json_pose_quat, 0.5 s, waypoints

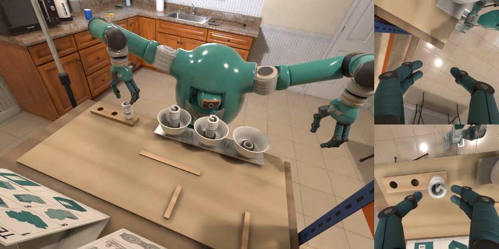R 309 -323 1025, 0 1 -100, 13 99 1, 56, tips 0 -38 146, 12 36 147, -12 36 146. L 315 435 1065, -1 0 -100, -94 -34 1, 55, tips 0 36 146, 12 -36 147, -12 -36 146. Base. Camera 878 64 1462, -74 -14 -65, -26 96 9
{"right": {"position": [0.309, -0.323, 1.025], "rotation": [0.000, 0.066, 0.998, 0.004], "gripper": 0.056, "thumb": [0.000, -0.038, 0.146], "index": [0.012, 0.036, 0.147], "middle": [-0.012, 0.036, 0.146]}, "left": {"position": [0.315, 0.435, 1.065], "rotation": [0.003, 0.820, -0.573, -0.006], "gripper": 0.055, "thumb": [0.000, 0.036, 0.146], "index": [0.012, -0.036, 0.147], "middle": [-0.012, -0.036, 0.146]}, "base": [0.000, 0.000, 0.000]}

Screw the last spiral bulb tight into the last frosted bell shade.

{"right": {"position": [0.311, -0.323, 0.955], "gripper": 0.045, "thumb": [0.000, -0.030, 0.146], "index": [0.012, 0.028, 0.147], "middle": [-0.012, 0.028, 0.146]}, "left": {"thumb": [0.000, 0.037, 0.146], "index": [0.012, -0.035, 0.147], "middle": [-0.012, -0.035, 0.146]}}
